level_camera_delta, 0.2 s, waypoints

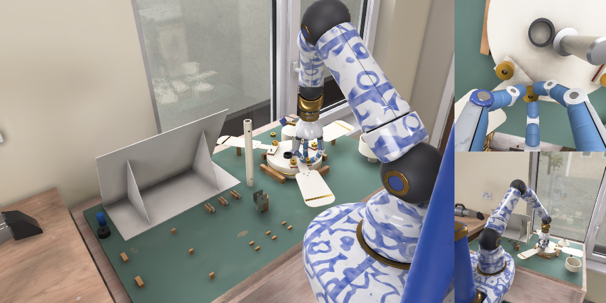R 220 633 965, 0 100 0, 91 0 42, 15, tips 0 -15 145, 15 4 145, -11 12 146. Base. Camera 733, -4 52 85, 100 8 0

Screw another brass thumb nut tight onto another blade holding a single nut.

R500499500500517500485t500514493i475499487m517479485 B500500500
